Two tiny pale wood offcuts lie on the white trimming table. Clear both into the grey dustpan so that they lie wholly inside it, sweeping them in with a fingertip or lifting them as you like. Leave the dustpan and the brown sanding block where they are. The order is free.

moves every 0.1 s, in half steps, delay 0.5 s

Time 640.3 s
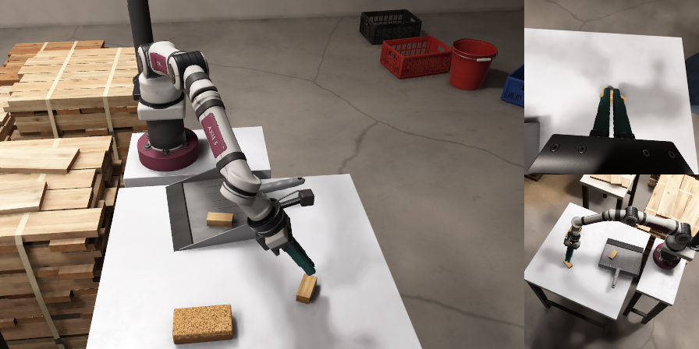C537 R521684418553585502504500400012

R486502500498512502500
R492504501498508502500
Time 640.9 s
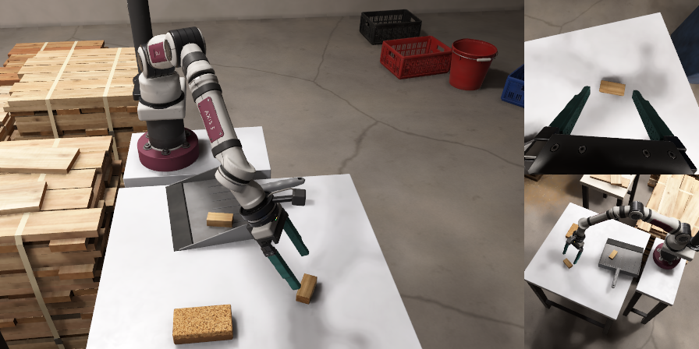C537 R515684418549586487474501404080

R509512497
R519528495
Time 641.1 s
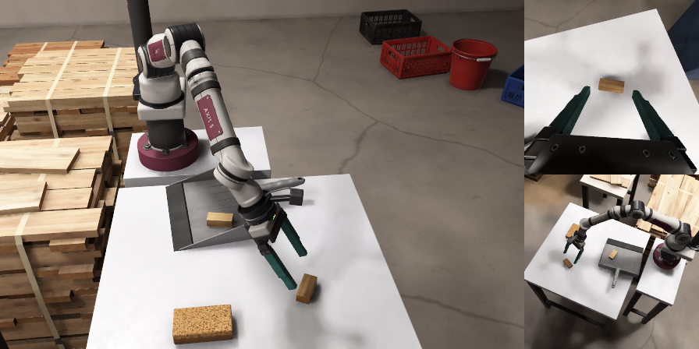C537 R515684418548586485471500404080

R525542494500498500500
R525548494
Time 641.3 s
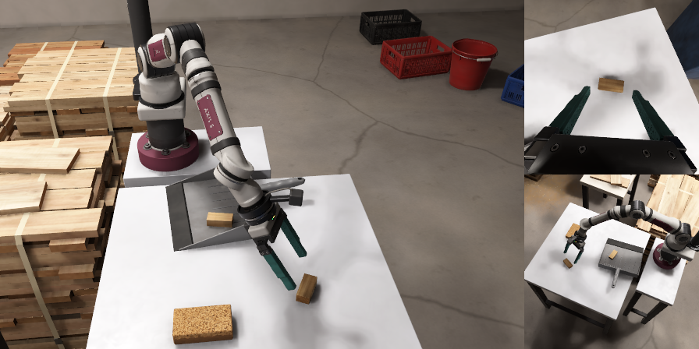C537 R515685418548586485471500404080

R519542493500498500500
R513530496
R507516497
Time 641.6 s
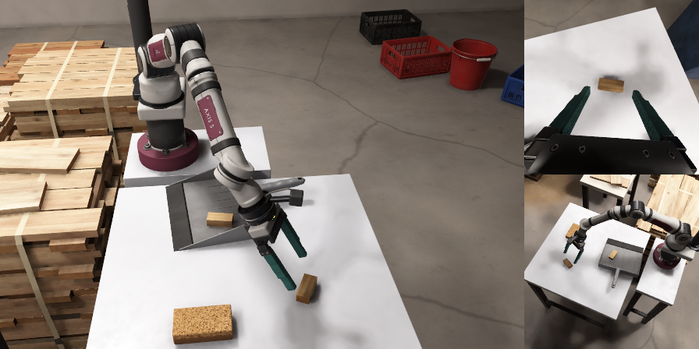C537 R515685418548586485471500404080

hold
hold
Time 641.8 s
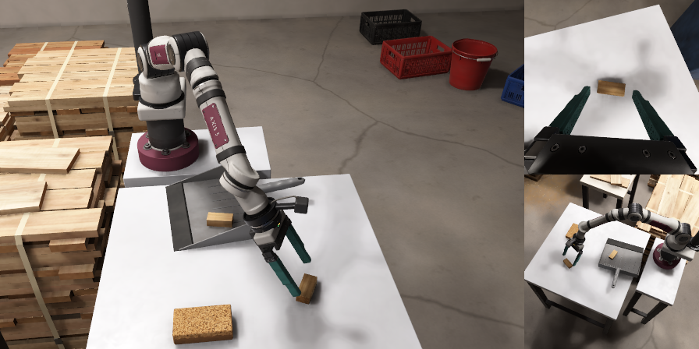C537 R518690417548587486472500404080

R500500500500500500460
R500500500500500500460
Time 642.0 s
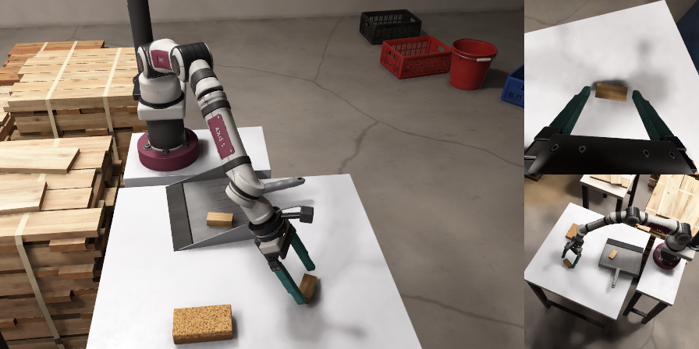C537 R520695416548587487473500404080

R500500500500500500460
R500498500500500500460
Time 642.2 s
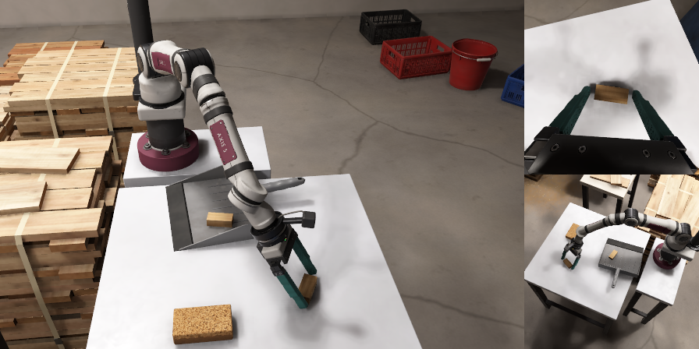C537 R521696416548587487473500404080

R500498500500500500490
R500488500500500500490
